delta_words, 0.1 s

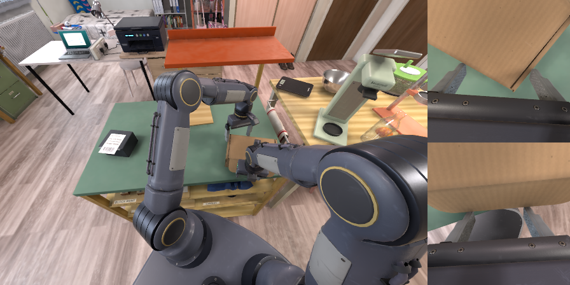R 149 614 296, 4 99 16, 99 -1 -15, 80. L 117 571 485, -3 99 -14, -93 -8 -35, 106. Base. Camera 649, 0 79 62, 100 0 0

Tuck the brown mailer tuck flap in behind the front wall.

R right 1 up 23 away 11 tipleft 1 open 1 L right 1 down 1 near 3 tipaway 0 close 1 B500500500
